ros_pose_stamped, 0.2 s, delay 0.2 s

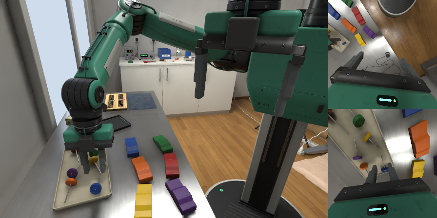R 629 -420 880, 6 6 -100, -64 77 1, 32. L 569 -106 1134, 0 0 -100, 0 100 0, 110. Camera 862 -51 1238, -77 -49 -41, -55 84 2
right_pose: {position: {x: 0.6292, y: -0.4201, z: 0.8802}, orientation: {x: -0.340, y: 0.940, z: 0.017, w: 0.036}}
right_gripper: {position: 0.0317}
left_pose: {position: {x: 0.5686, y: -0.1056, z: 1.1345}, orientation: {x: 0.000, y: -1.000, z: -0.001, w: 0.001}}
left_gripper: {position: 0.1100}

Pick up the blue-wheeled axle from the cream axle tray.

right_pose: {position: {x: 0.6343, y: -0.4139, z: 0.8760}, orientation: {x: -0.352, y: 0.935, z: 0.019, w: 0.040}}
left_pose: {position: {x: 0.5683, y: -0.1058, z: 1.1346}, orientation: {x: 0.000, y: -1.000, z: -0.001, w: 0.000}}
